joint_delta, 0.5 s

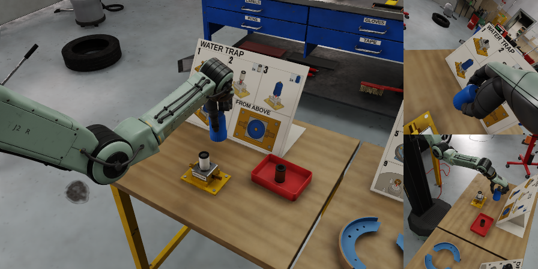R joints 1 31 70 23 -70 -39, 752 81 135, 1 0 -100, 80 59 0, 46, tips 19 24 148, 30 89 150, 8 90 150, -13 50 69. Torso joints 805. Camera 76 -555 824, 54 57 -62, 68 -73 -7

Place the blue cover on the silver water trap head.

R545510571599303312485t501517497i499491499m500491498r500502498
